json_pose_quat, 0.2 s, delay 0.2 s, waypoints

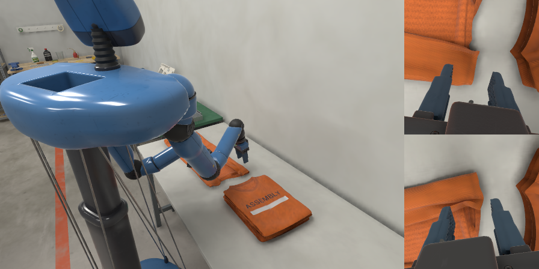R 628 -215 115, 18 -10 -98, -50 -87 0, 48. L 453 -115 118, 36 -21 -91, -50 -87 0, 47. Base. Camera -481 -687 902, 74 49 -46, 53 -85 -5
{"right": {"position": [0.628, -0.215, 0.115], "rotation": [0.026, 0.961, -0.255, 0.102], "gripper": 0.048}, "left": {"position": [0.453, -0.115, 0.118], "rotation": [0.057, 0.943, -0.252, 0.207], "gripper": 0.047}, "base": [0.000, 0.000, 0.000]}

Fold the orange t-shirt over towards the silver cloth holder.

{"right": {"position": [0.642, -0.225, 0.075], "rotation": [-0.012, 0.963, -0.259, 0.077]}, "left": {"position": [0.454, -0.120, 0.077], "rotation": [0.020, 0.946, -0.260, 0.191]}, "base": [0.000, -0.001, 0.001]}
